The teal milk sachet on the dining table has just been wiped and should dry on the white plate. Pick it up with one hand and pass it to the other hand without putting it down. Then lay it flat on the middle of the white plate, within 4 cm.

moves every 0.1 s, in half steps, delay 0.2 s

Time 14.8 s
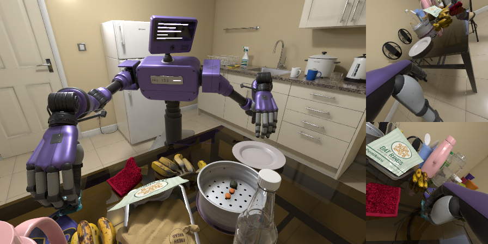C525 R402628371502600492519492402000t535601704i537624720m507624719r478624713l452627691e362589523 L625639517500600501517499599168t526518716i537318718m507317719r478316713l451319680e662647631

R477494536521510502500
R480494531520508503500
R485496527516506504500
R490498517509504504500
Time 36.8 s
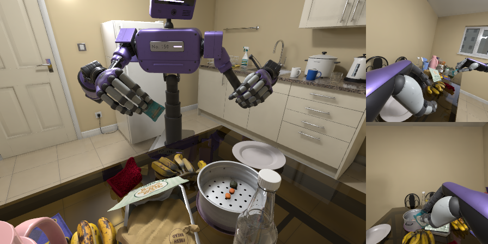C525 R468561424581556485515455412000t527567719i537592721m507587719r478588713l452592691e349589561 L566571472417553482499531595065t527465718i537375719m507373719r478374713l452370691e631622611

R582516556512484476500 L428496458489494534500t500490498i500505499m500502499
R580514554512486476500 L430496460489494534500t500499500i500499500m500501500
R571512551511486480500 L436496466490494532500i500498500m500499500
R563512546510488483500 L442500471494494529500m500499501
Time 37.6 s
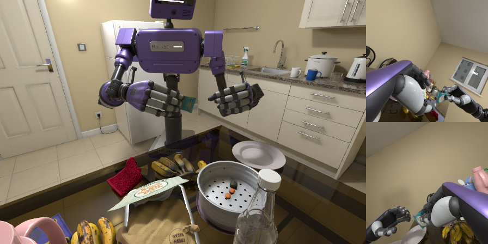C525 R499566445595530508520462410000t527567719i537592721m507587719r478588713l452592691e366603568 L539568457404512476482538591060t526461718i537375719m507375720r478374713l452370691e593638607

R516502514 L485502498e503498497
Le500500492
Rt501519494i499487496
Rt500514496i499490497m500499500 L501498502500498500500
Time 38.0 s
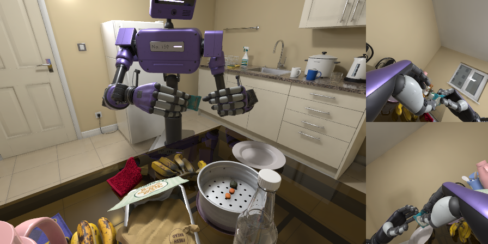C525 R503566448596526511521463409000t527567719i537592721m507587719r478588713l452592691e369605569 L534568455403506476480538590060t526461718i537375719m507375720r478374713l452370691e592639608

Rt500512497i499491497
hold
Rm500499499 L501496504
R501498504
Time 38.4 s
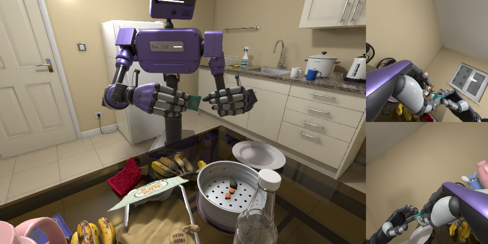C525 R503567448596527511521463409000t527566719i537591721m507587719r478588713l452592691e369605569 L534568455403506475479538590060t526461718i537375719m507375720r478374713l452370691e592639609

L501496504
hold
hold
hold
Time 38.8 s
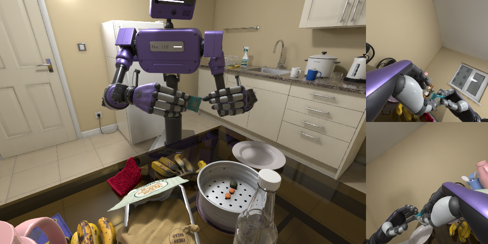C525 R503567448596527511521463409000t527566719i537591721m507588719r478588713l452592691e369605569 L534567455403506475479538590060t526461718i537375719m507375720r478374713l452370691e592639609

L484506496t500496500i500504500m500505500r500504500l500504500
L466512491t500495500m500506499r500505500l500505500
R499498502 L451516487t500495500i500504500m500506499r500505500l500505500e507494481
L446514486t500496500i500504500m500506500r500505500l500505500e515492481
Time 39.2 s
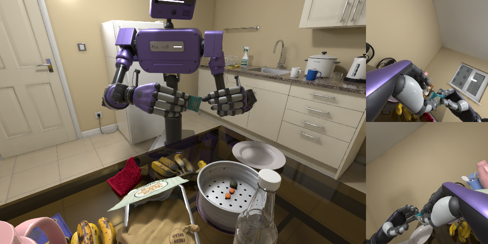C525 R503567448596527511521463409000t526567719i537591721m507588719r478588713l452592691e369605569 L531569454403506475479538590053t527458718i537378719m507379719r478377713l452373691e590639608

L451510489t500496500i500504500r500505500l500505500
Rt501513496 L456504492i500504500m500504500r500505500l500505500
Rt501512496 L467500495t499496500i500504500m500505500r500505500l500505500
L480500497t499496500i500504500m500505500r500505500l500505500
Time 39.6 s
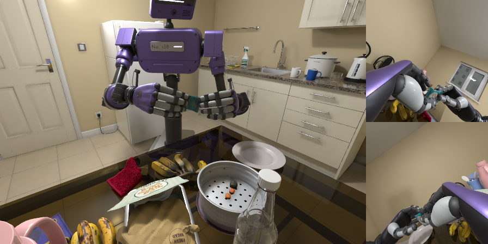C525 R502567448596527511521463409000t526567719i537591721m507588719r478588713l452592691e369605569 L520571451403506476480538590043t527453718i536383719m507385719r478383713l452379691e591639607

L492498500t500496500i500504500m500505500r500505500l500505500
L496498501t500496500i500505500m500505500r500505500l500506500
Lt500496500i500504500m500505500r500505500l500506500
Lt500496500i500505500m500505500r500505500l500506500
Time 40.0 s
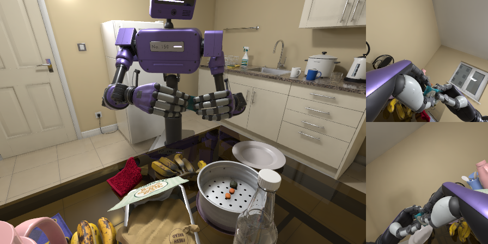C525 R502567448596527511521463409000t525567718i537591721m507588719r478588713l452592691e369605569 L517571450403506475479538590033t526448718i536388719m507391719r478390713l451386691e589639606

Lt500495500i500505500m500505500r500505500l501506500
Lt500495500i500505500m500505500r500505500l501506500
Lt500495500i500505500m500505500r500505500l500506500
Lt500495500i500505500m500505500r500505500l500505500
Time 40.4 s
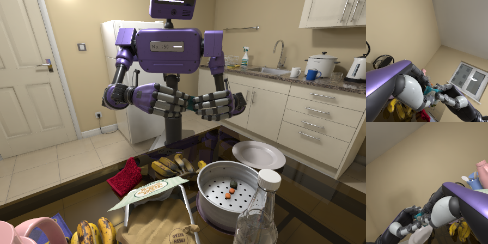C525 R502567448596527511521463409000t525567718i537591721m507588719r478588713l452592691e369605569 L517572450403506475479538590021t527443718i536394719m507397719r478396713l452394691e589639606

Rt502511497 Lt500495500i500505500m500505500r500505500l500505500
Lt500495500i500505500m500505500r500505500l500506500
Lt500495500i500505500m500505500r500505500l500505500
Lt500495500i500505500m500506500r500505500l500506500
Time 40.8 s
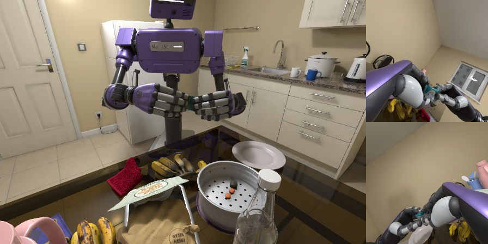C525 R502567448596527511521463409000t525567718i537591721m507588719r478588713l452592691e369605569 L517572450403506475479538590009t527437718i536401719m507404720r478402713l452401691e589639606

Lt500494500i500506500m500506500r500505500l500506500
Lt500493500i500506500m500506500r500505500
Lt500492499i500506499r500505500
Lt500496499i500505500m500502499
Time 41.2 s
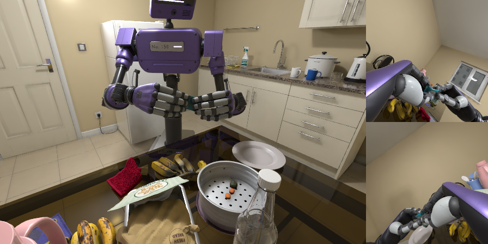C525 R502567448596527511521463409000t526567718i537591721m507588719r478588713l452592691e369605569 L517571450403506475479537590000t526434719i536406720m507409720r478409713l451408691e589639606

Lt500489497i500506498m500504498
Lt501483495i499509497m500506497
Lt502478493i499511495m501507497
hold
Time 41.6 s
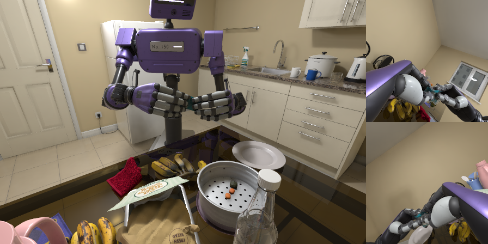C525 R502567448596527511521463409000t526567718i537591721m507588719r478588713l452592691e369605569 L517571450403506475479538590000t526432719i537407721m507411720r478412713l451409691e589639606

hold
hold
hold
hold
hold
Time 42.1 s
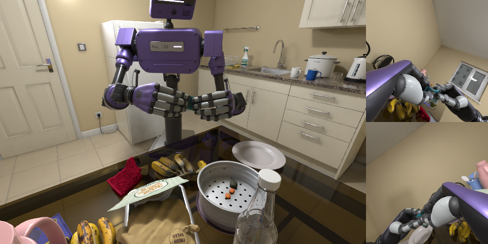C525 R502567448596527511521463409000t526567718i537591721m507588719r478588713l452592691e369605569 L517571450403506475479538590000t526432719i537406721m507412720r478412713l451409691e589639606

hold
hold
hold
hold
Lm500505498
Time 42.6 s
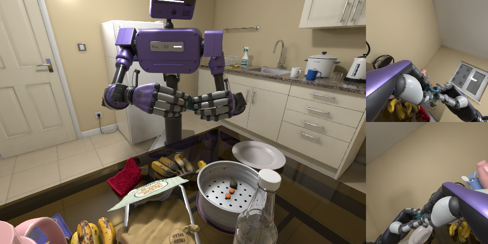C525 R502567448596527511521463409000t525568718i537591721m507589719r478588713l452592691e369605569 L517571450403506475479538590000t526432719i537406721m507412719r478412713l451409691e589639606

hold
hold
hold
hold
hold
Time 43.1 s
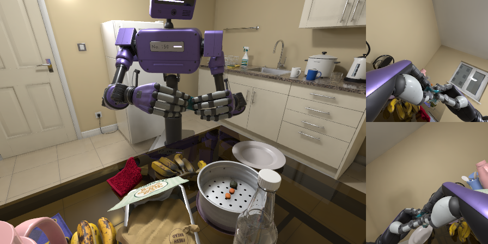C525 R502567448596527511521463409000t524568718i537591721m507589720r478588713l452592691e369605569 L517571450403506475479538590000t526432719i537406721m507412719r478412713l451409691e589639606

hold
hold
hold
hold
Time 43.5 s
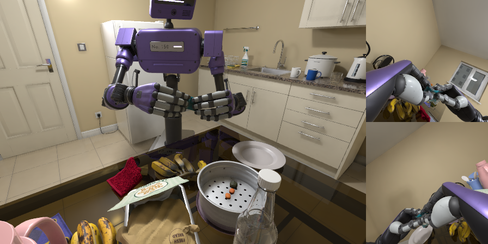C525 R502567448596527511521463409000t524568718i537591721m507590720r478588713l452592691e369605569 L517571450403506475479538590000t526432719i537406721m507412719r478412713l451409691e589639606

hold
hold
hold
hold
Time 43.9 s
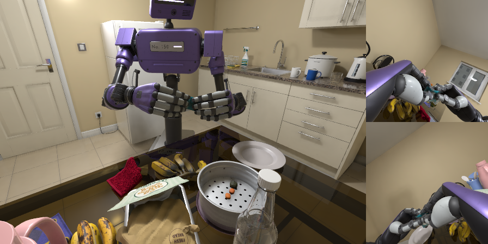C525 R502567448596527511521463409000t523567718i537589720m507590720r478588713l452592691e369605569 L517571450403506475479538590000t526432719i537406721m507412719r478412713l451409691e589639606

hold
hold
hold
hold
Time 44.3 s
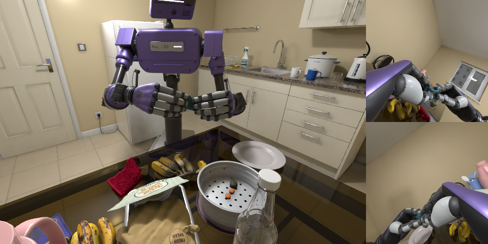C525 R502567448596527511521463409000t524566719i537590720m507588719r478588713l452592691e369605569 L517571450403506475479538590000t526432719i537406721m507412720r478412713l451409691e589639606

hold
hold
hold
hold
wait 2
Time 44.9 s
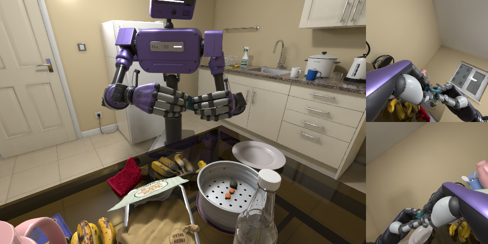C525 R502567448596527511521463409000t524566719i537590720m507589719r478588713l452592691e369605569 L517571450403506475479538590000t526432719i537406721m507412720r478412713l451409691e589639606

hold
Rt503507498i500503501m500503500r500505501l499505500
Rt503491499i500516501m500519501r499517501l498518501
Rt503475500i500530500m500527501r500525501l499530501
